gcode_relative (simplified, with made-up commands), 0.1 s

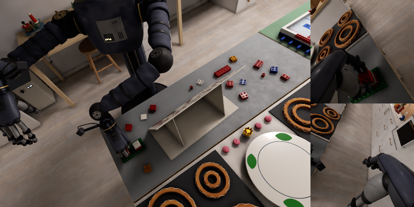R 610 -226 334, 0 0 -100, 97 25 0, 96, tips 15 -12 123, 21 106 124, 4 106 125, -13 107 122, -28 104 102. L 633 0 57, 1 0 -100, -87 -50 -1, 25, tips 15 -25 124, 24 -65 125, 5 -66 125, -10 -43 56, -22 -42 51. Base. Camera 893 267 796, -55 -12 -83, 4 98 -17

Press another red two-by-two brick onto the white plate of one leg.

T2 G91 G1 X-0.1 Y0.1 Z-2.0 A0.0 B0.0 C0.0 S10.4
T2 M100 (thumb) 0.9 -0.9 -0.9
